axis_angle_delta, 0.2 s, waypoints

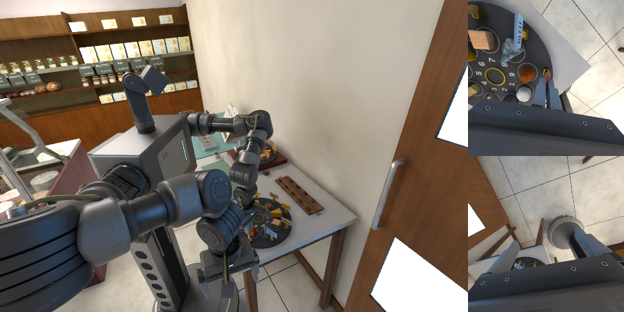R 410 -359 1142, 0 0 -100, -88 -47 0, 110. L 397 -33 949, 0 0 -100, -51 -86 0, 4. Base. Camera 519 -637 1667, -21 84 -50, 98 18 -9

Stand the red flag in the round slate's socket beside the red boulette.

right position: 0.0 0.1 0.0; rotation: 0.82 0.15 0.55 0.2
left position: 0.1 0.0 -0.3; gripper: 0.4
base: 0.0 0.0 0.0
